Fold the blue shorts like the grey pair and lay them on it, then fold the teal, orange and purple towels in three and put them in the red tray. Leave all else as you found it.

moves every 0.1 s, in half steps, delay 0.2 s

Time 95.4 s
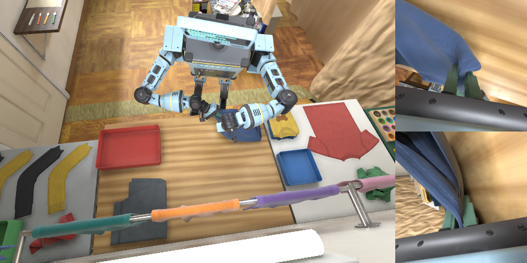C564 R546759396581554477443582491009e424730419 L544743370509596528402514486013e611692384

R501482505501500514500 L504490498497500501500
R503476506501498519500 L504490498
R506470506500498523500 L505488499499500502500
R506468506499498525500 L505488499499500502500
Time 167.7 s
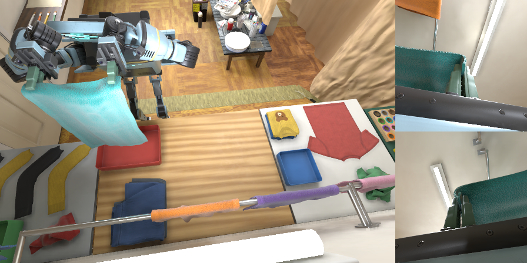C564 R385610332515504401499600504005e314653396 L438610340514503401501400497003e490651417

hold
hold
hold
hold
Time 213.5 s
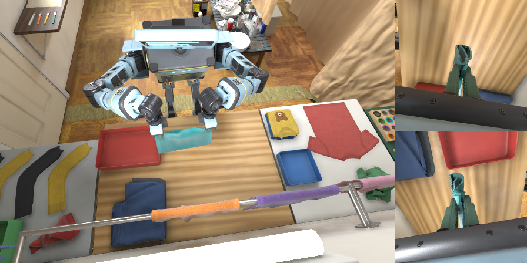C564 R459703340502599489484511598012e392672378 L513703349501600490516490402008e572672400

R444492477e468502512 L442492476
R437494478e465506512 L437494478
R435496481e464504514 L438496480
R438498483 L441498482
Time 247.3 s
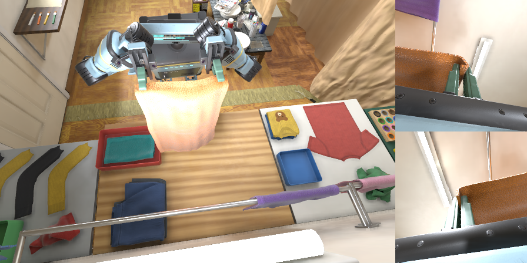C564 R462610333517503401499600503003e391653393 L518610342517503401501400497010e561663410

hold
hold
hold
hold
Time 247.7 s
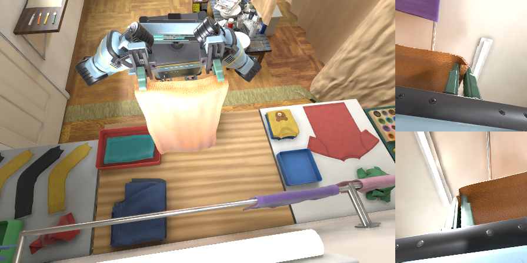C564 R462610333517503401499600503003e391653393 L518610342517503401501400497010e561663410

hold
hold
hold
hold
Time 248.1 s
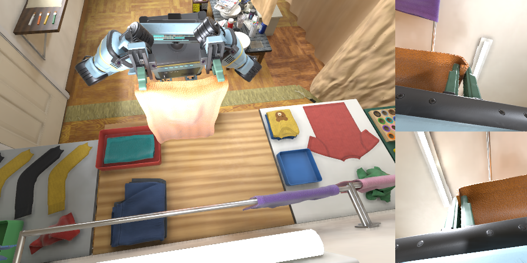C564 R462610333517503401499600503003e391653393 L518610342517503401501400497010e561663410

hold
hold
hold
hold
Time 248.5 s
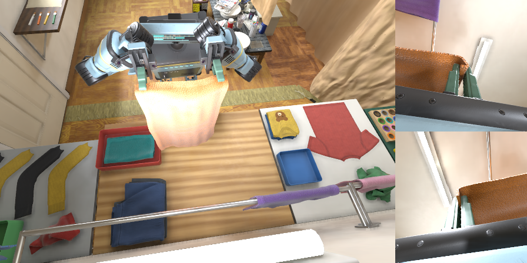C564 R462610333517503401499600503003e391653393 L518610342517503401501400497010e561663410

hold
hold
hold
hold
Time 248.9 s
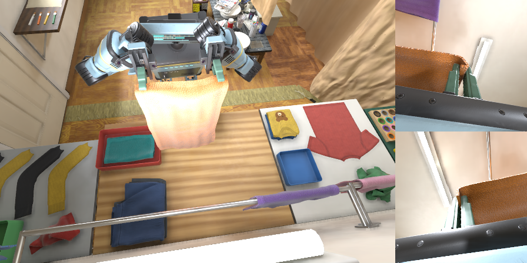C564 R462610333517503401499600503003e391653393 L518610342517503401501400497010e561663410

hold
hold
hold
hold
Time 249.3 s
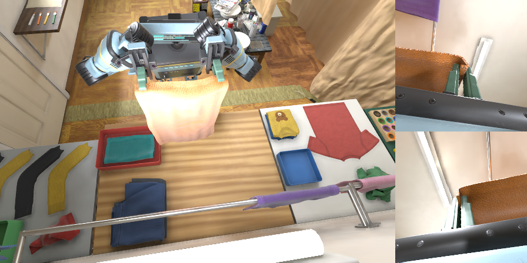C564 R462610333517503401499600503003e391653393 L518610342517503401501400497010e561663410

hold
hold
hold
hold
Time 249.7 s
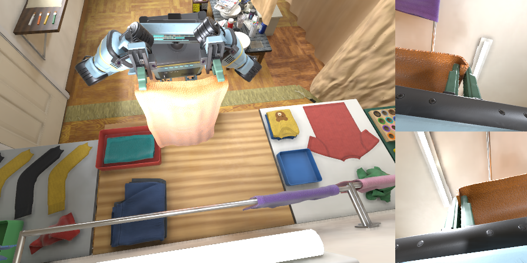C564 R462610333517503401499600503003e391653393 L518610342517503401501400497010e561663410

hold
hold
hold
hold
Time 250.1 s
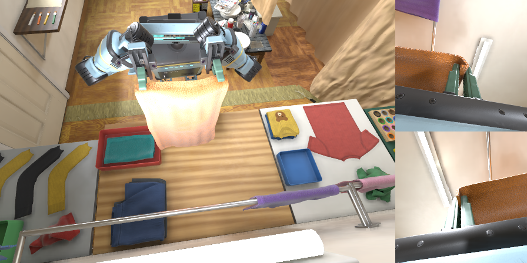C564 R462610333517503401499600503003e391653393 L518610342517503401501400497010e561663410

hold
hold
hold
hold
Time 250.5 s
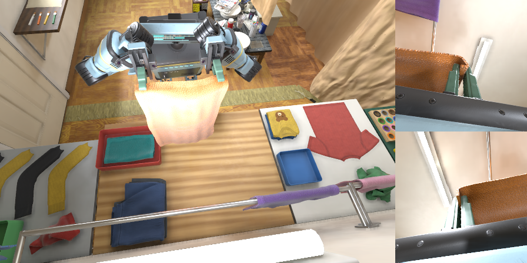C564 R462610333517503401499600503003e391653393 L518610342517503401501400497010e561663410

hold
hold
hold
hold
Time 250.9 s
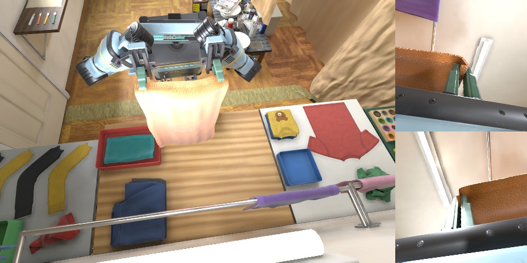C564 R462610333517503401499600503003e391653393 L518610342517503401501400497010e561663410

hold
hold
hold
hold
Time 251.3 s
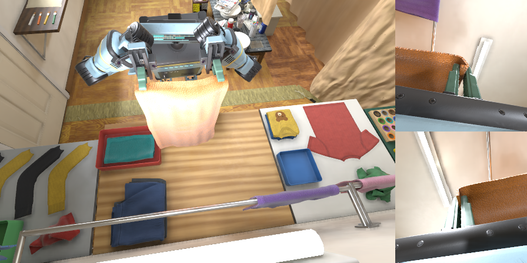C564 R462610333517503401499600503003e391653393 L518610342517503401501400497010e561663410

hold
hold
hold
hold
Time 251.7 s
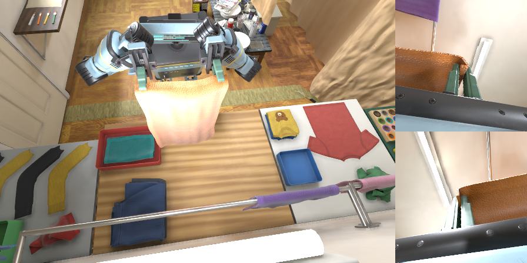C564 R462610333517503401499600503003e391653393 L518610342517503401501400497010e561663410

hold
hold
hold
hold
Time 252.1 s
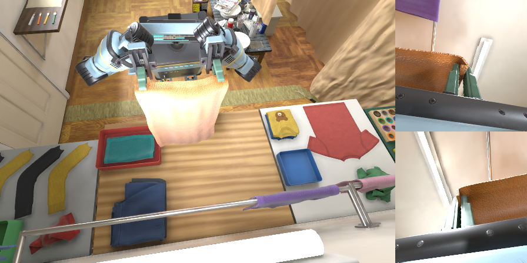C564 R462610333517503401499600503003e391653393 L518610342517503401501400497010e561663410

hold
hold
hold
hold
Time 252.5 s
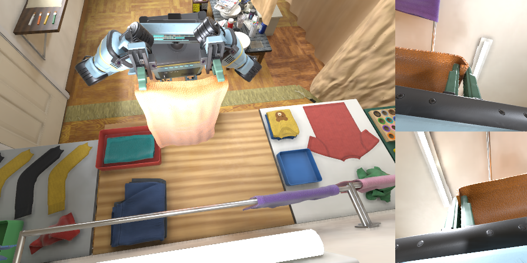C564 R462610333517503401499600503003e391653393 L518610342517503401501400497010e561663410

hold
B502500500
B511500500
B521500500
B523500500
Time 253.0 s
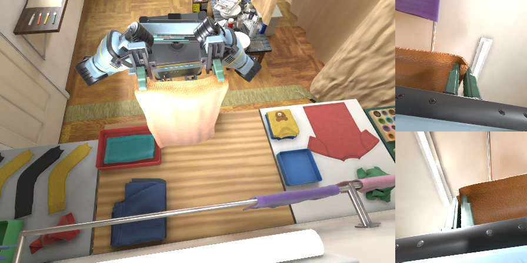C564 R462610333517503401499600503003e391653392 L518610342517503401501400497010e561663410

B515500500
hold
hold
hold
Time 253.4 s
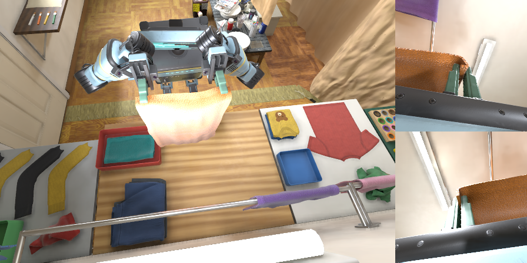C564 R464611323517504401499600504003e392653384 L519611332517504401501400496010e562663402

hold
hold
hold
hold
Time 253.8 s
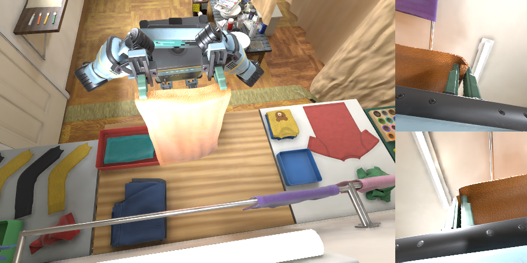C564 R464610325517503401499600503003e392653385 L519610334517504401501400497010e562663402

hold
hold
hold
hold
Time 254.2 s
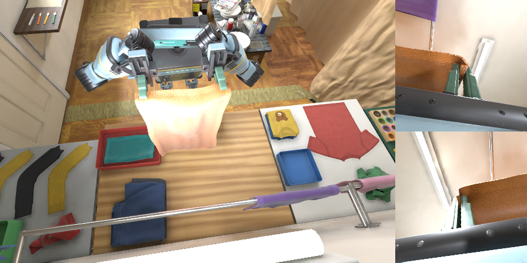C564 R464610325517503401499600503003e392653385 L519610335517503401501400497010e562663402

hold
hold
hold
hold
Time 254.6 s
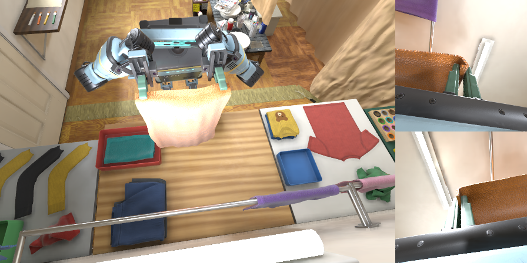C564 R464610325517503401499600503003e392653385 L519610334517503401501400497010e562663402

hold
hold
hold
hold
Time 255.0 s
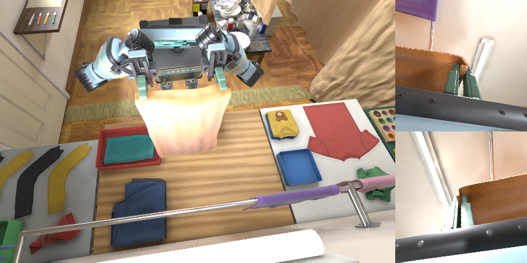C564 R464610325517503401499600503003e392653385 L519610334517503401501400497010e562663402

hold
hold
hold
hold
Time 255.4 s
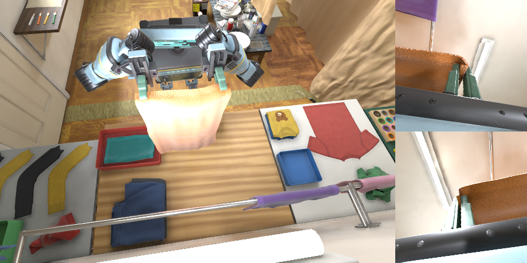C564 R464610325517503401499600503003e392653385 L519610334517503401501400497010e562663402

R502502497 L502504497
R505506491 L505506491
R508508486 L510510487
R509510484 L511512485
